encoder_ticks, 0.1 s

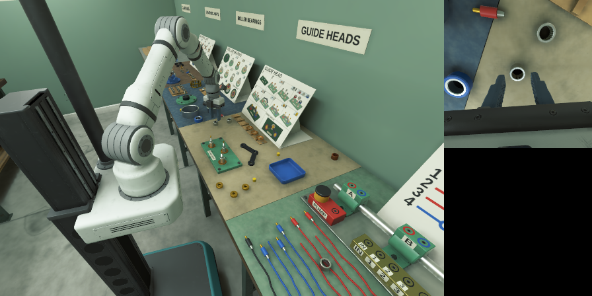R joints -56 49 88 -1 43 17, 403 500 50, 0 -1 -100, 63 -77 1, 40. Torso joints 568. Base. Camera 222 -574 637, 15 79 -59, 97 -23 -6
1414,2611,3047,2041,2537,2240,40,568,0,0,2048

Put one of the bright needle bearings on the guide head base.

1414,2617,3046,2040,2532,2240,40,568,0,0,2048
